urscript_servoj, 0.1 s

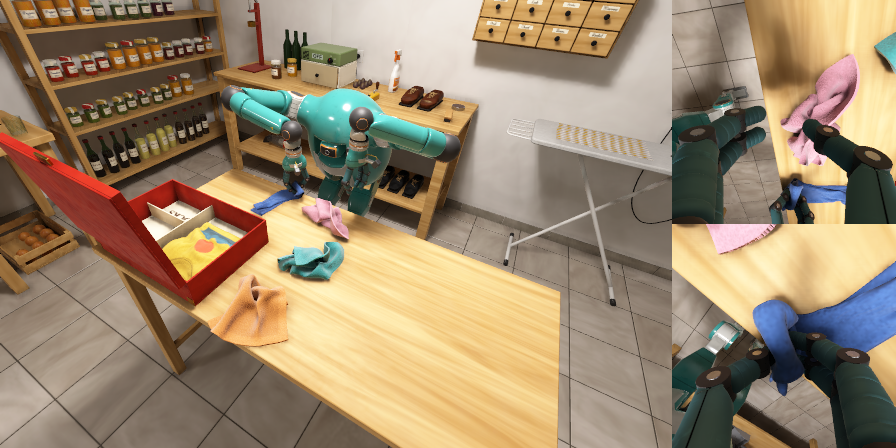R joints 134 44 -87 106 107 -79 131, 428 17 33, -3 2 -100, 74 -67 -4, 2, tips 0 -10 144, 12 10 145, -12 8 145. L joints 113 88 -53 114 -69 106 48, 443 273 140, -1 -1 -100, 99 -17 -1, 35, tips 0 27 145, 12 -25 147, -12 -26 147. Torso joints 331. Base. Camera 1271 660 714, -68 -37 -63, -51 86 5
servoj([2.3433, 0.7637, -1.5215, 1.8531, 1.8707, -1.3785, 2.2919]) # right
rq_move(251) # right
set_thumb([0.000, -0.010, 0.144]) # right
set_index([0.012, 0.010, 0.145]) # right
set_middle([-0.012, 0.008, 0.145]) # right
servoj([1.9712, 1.5403, -0.9295, 1.9984, -1.2060, 1.8478, 0.8398]) # left
rq_move(185) # left
set_thumb([0.000, 0.027, 0.145]) # left
set_index([0.012, -0.025, 0.147]) # left
set_middle([-0.012, -0.026, 0.147]) # left
set_torso([0.331])
set_base([0.000, 0.000, 0.0000])

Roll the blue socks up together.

servoj([2.3208, 0.7831, -1.5043, 1.8381, 1.8991, -1.3717, 2.2536]) # right
rq_move(255) # right
set_thumb([0.000, 0.003, 0.138]) # right
set_index([0.012, -0.001, 0.141]) # right
set_middle([-0.012, -0.001, 0.141]) # right
set_base([0.000, 0.000, 0.0001])
